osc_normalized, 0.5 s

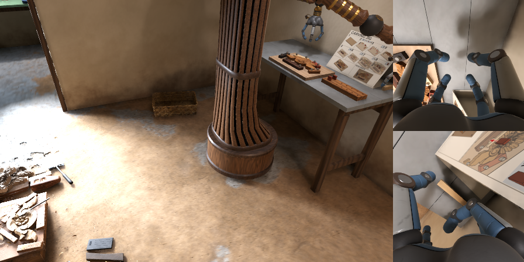R 759 -537 50, 0 29 -96, 100 -1 0, 145, tips 0 -82 179, -26 0 113, 0 82 179, -140 0 161. L 687 192 143, 0 0 -100, 70 71 0, 67, tips 0 43 179, 43 0 179, 0 -44 179, -44 0 179. Base. Camera -1059 -1568 808, 31 75 -58, 93 -37 1

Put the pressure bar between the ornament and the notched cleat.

[0.002, -0.001, -0.042, 0.001, 0.001, -0.007, -0.48, 0.000, 0.000, 0.000, 0.000, 0.000, 0.000, 0.000, 0.000, 0.000, 0.000, 0.000, 0.000, 0.002, 0.001, -0.002, 0.000, 0.000, 0.000, 0.31, 0.000, 0.000, 0.000, 0.000, 0.000, 0.000, 0.000, 0.000, 0.000, 0.000, 0.000, 0.000, 0.000, 0.000, 0.000]
